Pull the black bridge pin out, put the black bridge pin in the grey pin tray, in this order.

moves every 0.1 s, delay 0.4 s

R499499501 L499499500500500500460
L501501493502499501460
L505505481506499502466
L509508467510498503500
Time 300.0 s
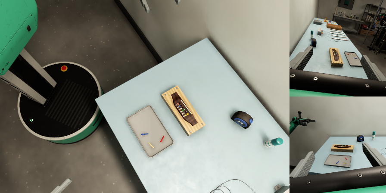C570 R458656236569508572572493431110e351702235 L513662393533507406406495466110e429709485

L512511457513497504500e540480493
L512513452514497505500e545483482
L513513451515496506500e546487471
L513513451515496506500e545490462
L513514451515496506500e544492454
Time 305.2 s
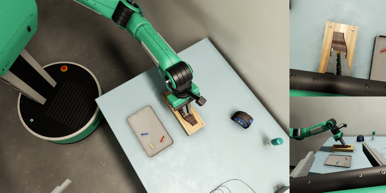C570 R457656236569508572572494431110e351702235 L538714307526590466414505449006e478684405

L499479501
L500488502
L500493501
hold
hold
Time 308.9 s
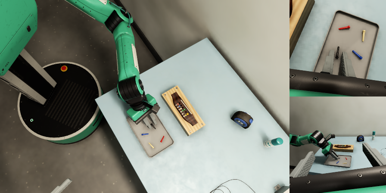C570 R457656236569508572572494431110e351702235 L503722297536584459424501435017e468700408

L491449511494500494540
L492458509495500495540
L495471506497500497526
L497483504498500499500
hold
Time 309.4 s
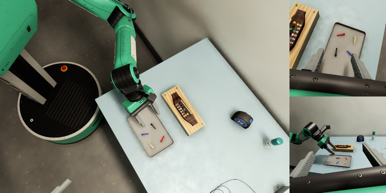C570 R457656236569508572572494431110e351702235 L501703299540579454424500435073e471696410

hold
hold
hold
hold
hold
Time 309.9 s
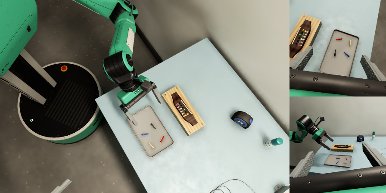C570 R457656236569508572572494431110e351702235 L499693301543576450424500435110e474693412

hold
hold
hold
hold
hold
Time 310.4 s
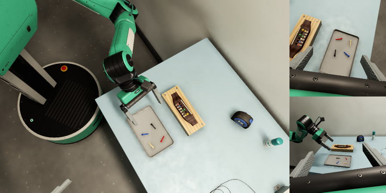C570 R457656236569508572572494431110e351702235 L499693301543576450424500435110e474693412

hold
hold
hold
hold
hold
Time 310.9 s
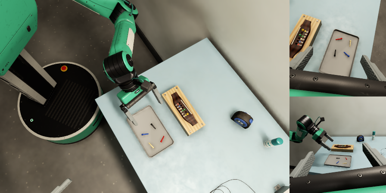C570 R457656236569508572572494431110e351702235 L499693301543576450424500435110e474693412

done
